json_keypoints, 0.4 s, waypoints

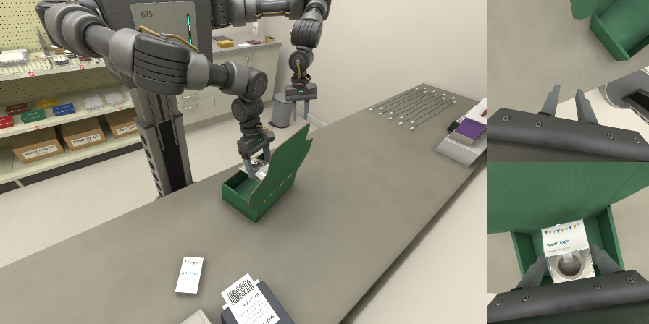R 550 35 127, 34 2 -94, 8 -100 0, 81. L 503 312 199, 22 2 -98, -75 -64 -18, 31. Camera 883 -397 630, -52 54 -66, 69 72 4
{"right": {"points": [508.8, 31.8, 239.8, 545.9, 85.0, 126.8, 553.5, -15.9, 127.2]}, "left": {"points": [476.4, 309.7, 316.1, 484.1, 295.8, 194.5, 521.8, 328.1, 203.7]}}

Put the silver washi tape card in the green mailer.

{"right": {"points": [510.0, 40.6, 239.5, 546.7, 92.9, 126.6, 555.2, -5.4, 126.9]}, "left": {"points": [476.5, 308.8, 316.4, 484.2, 294.9, 194.8, 521.9, 327.2, 204.0]}}
